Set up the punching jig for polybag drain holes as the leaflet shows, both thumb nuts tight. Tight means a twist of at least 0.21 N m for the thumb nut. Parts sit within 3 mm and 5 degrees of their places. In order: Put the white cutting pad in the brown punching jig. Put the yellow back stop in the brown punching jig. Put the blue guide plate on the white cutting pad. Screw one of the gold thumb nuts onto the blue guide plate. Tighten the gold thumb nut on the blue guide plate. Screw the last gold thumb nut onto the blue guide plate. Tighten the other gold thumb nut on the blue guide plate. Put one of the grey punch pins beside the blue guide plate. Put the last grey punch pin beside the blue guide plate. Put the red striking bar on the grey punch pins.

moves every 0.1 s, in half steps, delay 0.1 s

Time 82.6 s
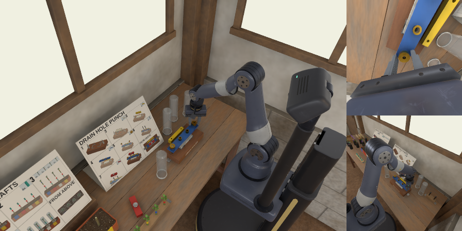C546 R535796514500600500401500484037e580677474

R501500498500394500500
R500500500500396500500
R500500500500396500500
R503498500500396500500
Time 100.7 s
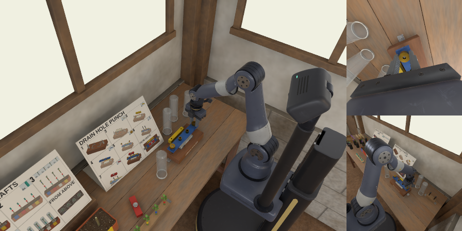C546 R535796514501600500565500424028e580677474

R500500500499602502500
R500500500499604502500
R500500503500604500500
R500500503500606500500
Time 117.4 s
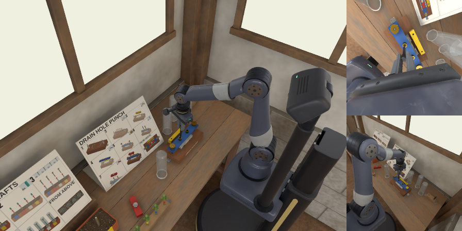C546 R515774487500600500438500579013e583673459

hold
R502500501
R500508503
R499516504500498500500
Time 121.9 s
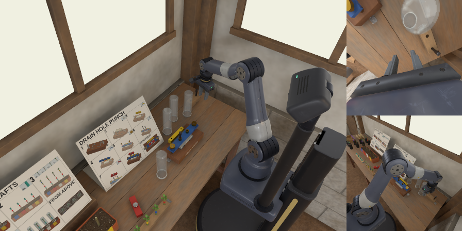C546 R549784560500600499439501579036e584685495

R479510597
R482512581
R486512557
R493510533
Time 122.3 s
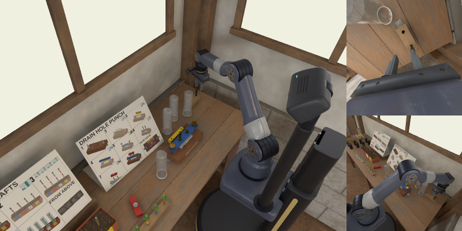C546 R544787582500600499439500579036e579699510

R497504513
hold
hold
hold
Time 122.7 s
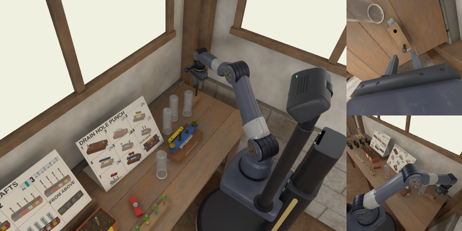C546 R543789586500600500439500579036e577703513

hold
hold
hold
R500498497
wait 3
R500510500
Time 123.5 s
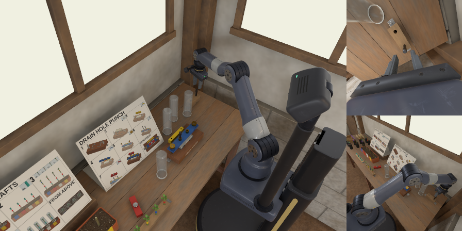C546 R543789586500600500439500579036e577703513

R500524500
R500540500
R500546500
R500538500
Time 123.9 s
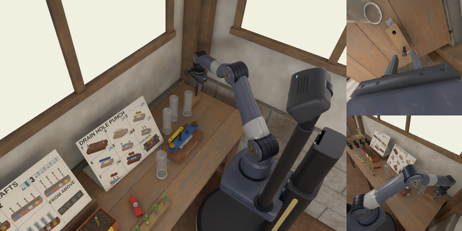C546 R543795586500600500439500579036e577705514

R501524498
R501510498
hold
hold
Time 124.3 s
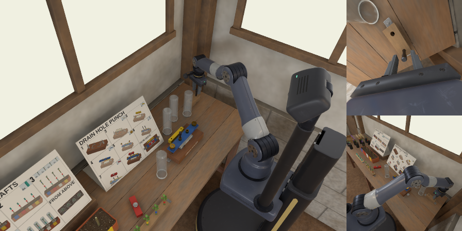C546 R543800586500600500439500579036e576707516

R501498498500500500464
hold
hold
hold
hold
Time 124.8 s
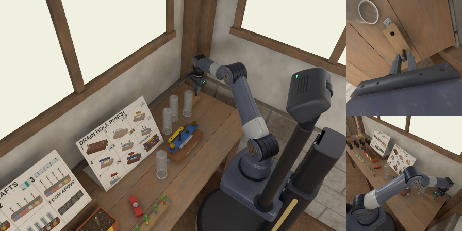C546 R543800586500600500439500579015e576707516

hold
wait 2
R501482498
R501462498
R501444498
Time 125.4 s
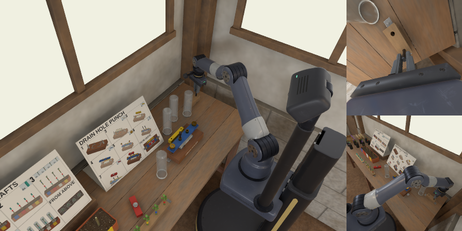C546 R543799586500600500439500579013e576707516

R502438491
R504432467
R506436437
R509446411
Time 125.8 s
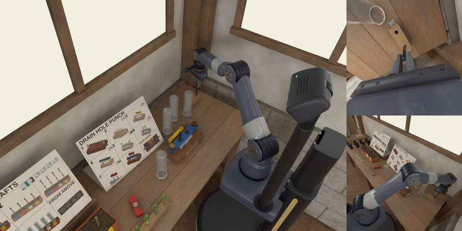C546 R543786584500600500439500579013e578700511

R510458398
R508466391
R507472389
R505478389
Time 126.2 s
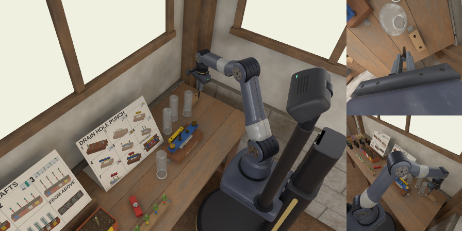C546 R544776563500600501439499579013e583685494

R500480388
R493482387
R486484389
R476488391
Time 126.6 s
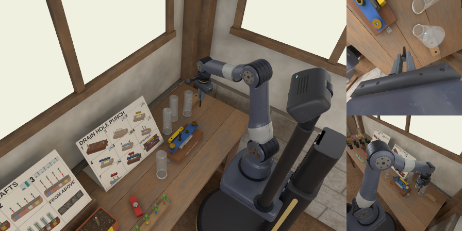C546 R544772538500600501439499579013e588675476

R466492391497498500500
R453496398
R445500407
R443506421
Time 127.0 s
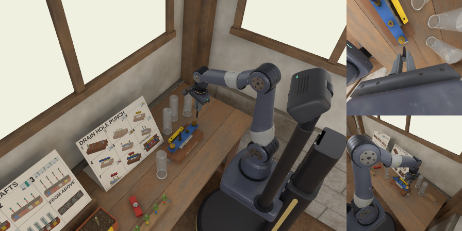C546 R535770513500600500438500579013e591671463

R448510438
R463516461
R480516480
R492510494
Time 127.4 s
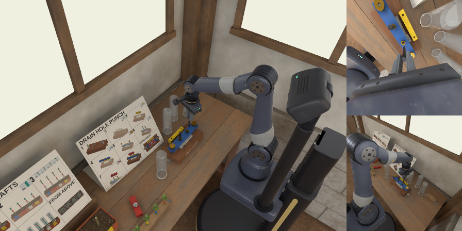C546 R526773502500600500438500579013e588672462

R498502499
hold
hold
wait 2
R503500503
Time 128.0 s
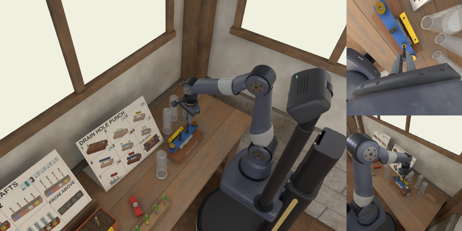C546 R525774501500600500438500579013e587672462

hold
R502500501
hold
hold
R501508498
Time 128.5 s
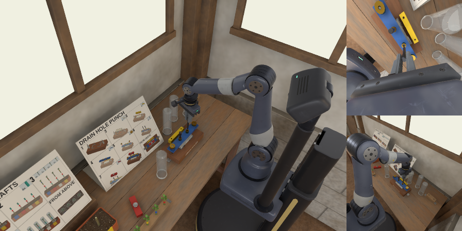C546 R525774501500600500438500579013e587672462

R501518498
R501520498
R500516500
R501510498
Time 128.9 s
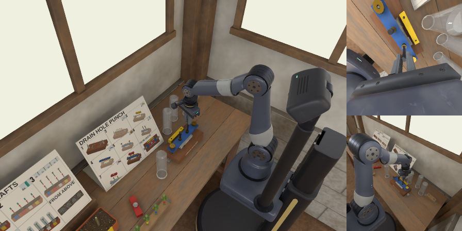C546 R525778501500600500438500579013e586673463

hold
hold
R502498501
R502500501
R502510501
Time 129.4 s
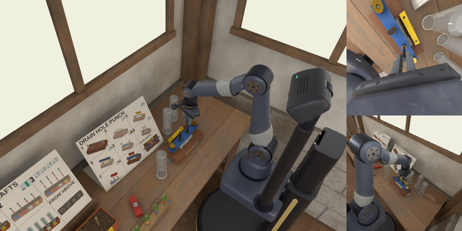C546 R525779501500600500438500579013e585673463

R502522501
R502532501
R502536501
R502530501
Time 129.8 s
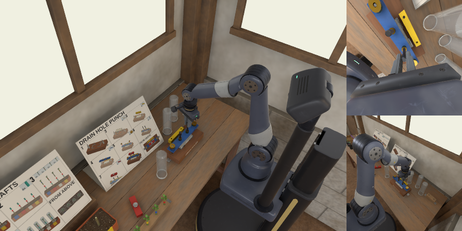C546 R525784501500600499438500579013e583674465

R502520501
R502510501
hold
hold
R502508501503500500511
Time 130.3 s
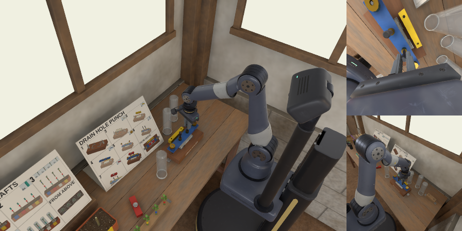C546 R525787501500600499438500579013e581675466

hold
R502508501500500500500
hold
hold
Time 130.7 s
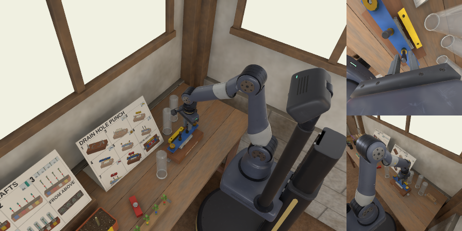C546 R525788501500600500438500579024e580675466

hold
hold
R503482500
R504464495500496500500
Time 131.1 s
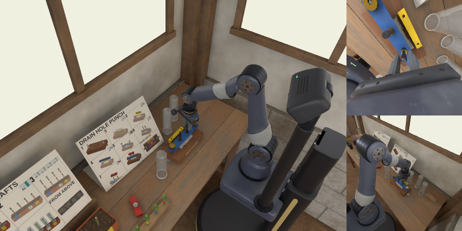C546 R525788501500600500438500579024e580675466

R512464476500474500500
R520476451500450500528
R528490419500434500500
R539506389498430499500
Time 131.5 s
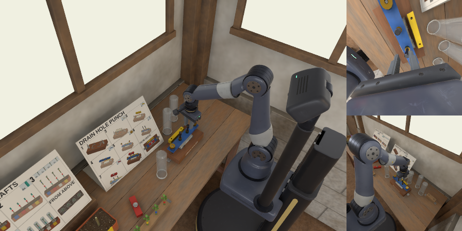C546 R526782496499600501424499565025e586672462

R527510384500432500500
R515514382500434500500
R497516385498440499500
R480516387497446500500
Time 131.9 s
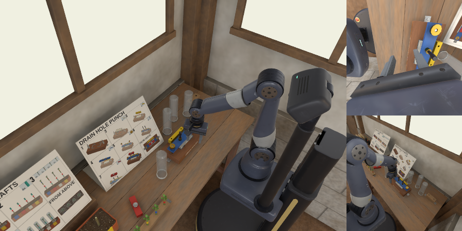C546 R532784469500600501401500514052e594670452

R459518390497450500500
R444518396497454500500
R429518404497462500500
R421518410497466500500
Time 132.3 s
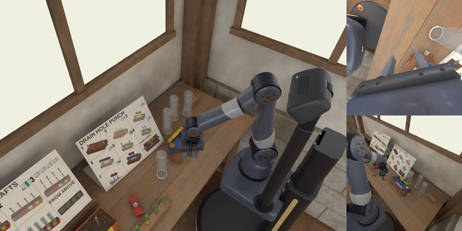C546 R524787448500600501402500481052e587671448

R415518418499470502500
R411518423499476502500
R407518427497482500500
R402520430497486500500
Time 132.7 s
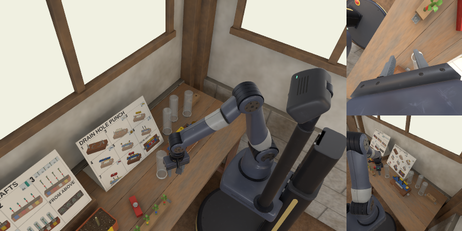C546 R506791430500600501409500459052e570678441

R402520433499492502500
R401520435
R402522439
R403526442
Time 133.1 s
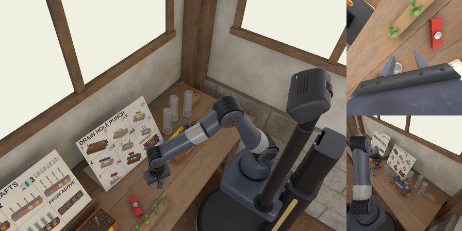C546 R485796415501600500412500453052e553690433

R410530448
R427532457
R452528473
R475522487
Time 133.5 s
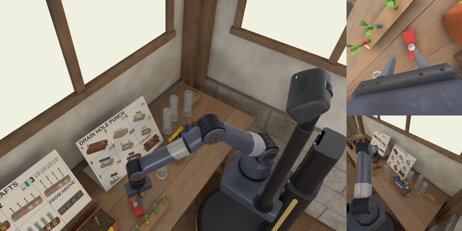C546 R466802404501600500412501453052e539706426

R491510495
R498502499
hold
hold
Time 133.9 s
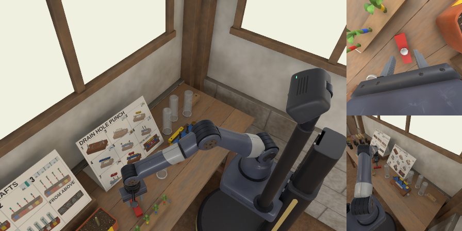C546 R462806402500600500412500453052e536710425

R502510501
R500524500
R500542500
R500546500
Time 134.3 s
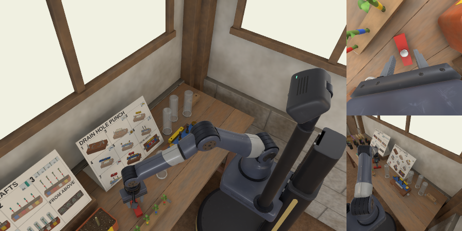C546 R462809402500600500412500453052e535712425

R503540500
R502524501
R502510501
hold
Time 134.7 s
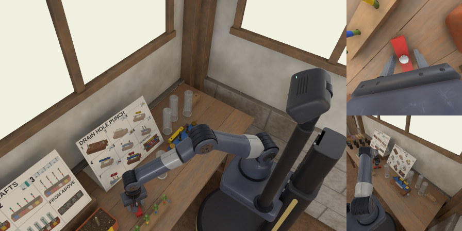C546 R462817402500600500412500453052e533716424

hold
R503498500500500500460
R503498500500500500460
R502498501500500500460
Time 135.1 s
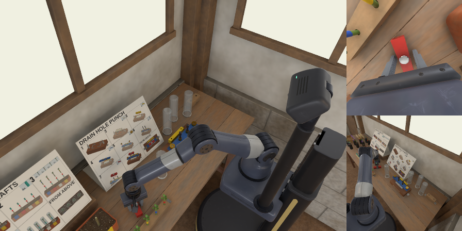C546 R462817402500600500412500453042e533716424

R502498501500500500463
hold
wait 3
R502480501
R502460501
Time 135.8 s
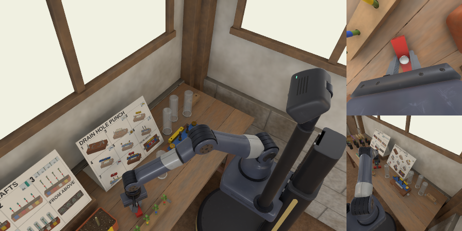C546 R462817402500600500412500453030e533716424

R502424501500504500500
R505396504500506500500
R511386515499510502500
R518390525500514500500
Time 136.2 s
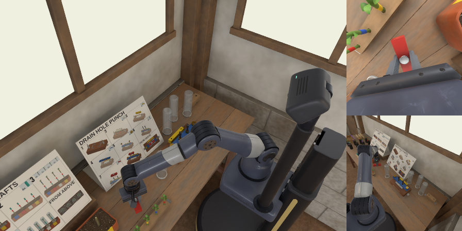C546 R462803402500600500411500455030e536710425

R526394540500518500500
R534402552500522500500
R543414564500524500500
R548422574500524500500
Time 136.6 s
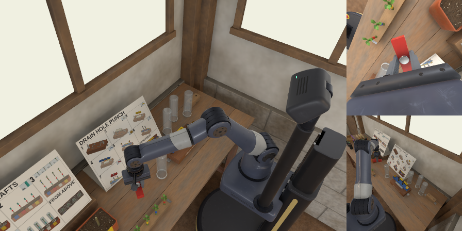C546 R468779411500600499405500470030e549693433

R551434582500526500500
R554444585501526498500
R556456589501526498500
R558462593500528500500
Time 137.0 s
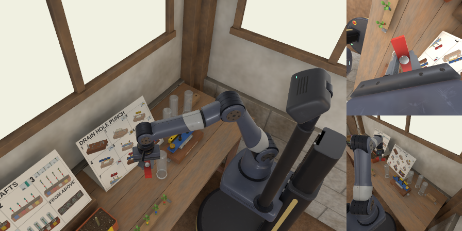C546 R478767427500600500401500486030e559684440

R559470594500528500500
R561476595501528498500
R560484597501528498500
R560488597500528500500
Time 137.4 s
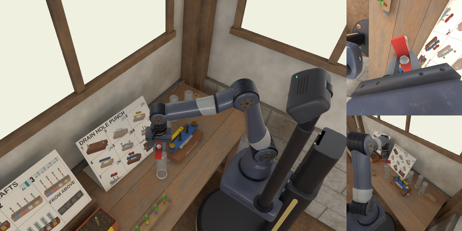C546 R490761447500600500400500507030e572677448

R561494598500528500500
R561502595503528500500
R560510597503528500500
R558516596500528500500
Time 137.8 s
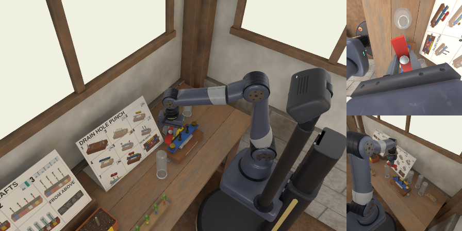C546 R505761470500600500405500530030e584672455

R556528594500530500500
R554540588500530500500
R544548569501528498500
R533552551501524498500
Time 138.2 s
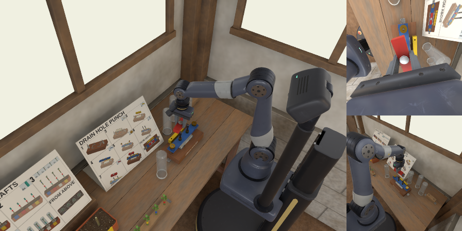C546 R515767487500600499412500548030e586672458

R518542528502516501500
R508526512500510500500
R503512503
hold
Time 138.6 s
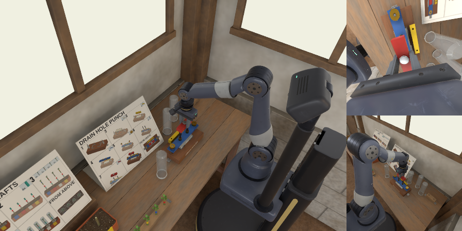C546 R520777494500600500420500560030e584673461

hold
hold
R501504498
R501514498
R501518498
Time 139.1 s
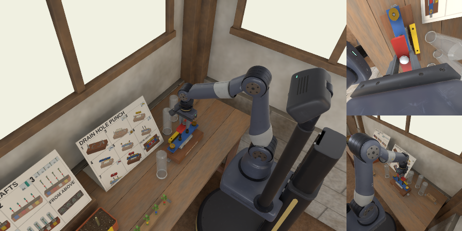C546 R520778494500600500420500560030e583673462

R500512500502500501500
R502506501
hold
hold
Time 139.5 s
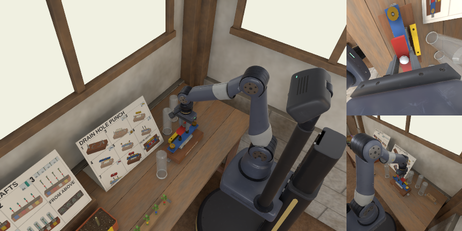C546 R520782494500600500420500560030e582674463

hold
R501502498
R501508498
hold
hold
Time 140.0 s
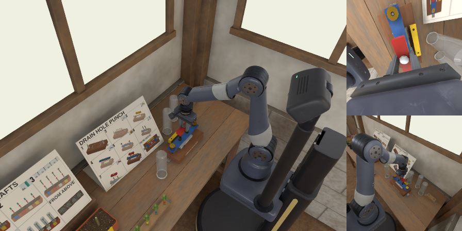C546 R520783494500600500420500560030e581674463

hold
R503500500500500500510
hold
hold
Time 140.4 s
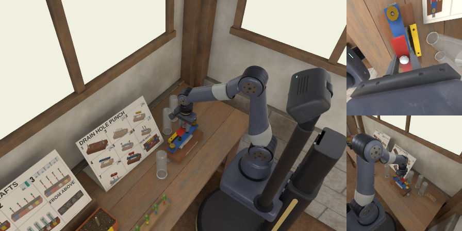C546 R520783494500600500420500560040e581674463

hold
R500498500
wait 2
R503486500
R503470500500500500512
